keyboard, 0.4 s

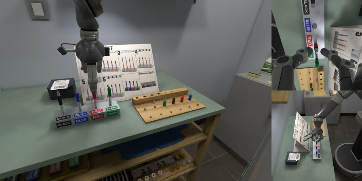R -165 237 499, -6 100 4, -28 -5 96, 20, tips 0 -23 176, 30 125 157, 0 21 178, -30 125 157. Camera 389, 1 46 89, 100 -3 0

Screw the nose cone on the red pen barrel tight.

> a1 f3 s1 i3 q46 l1
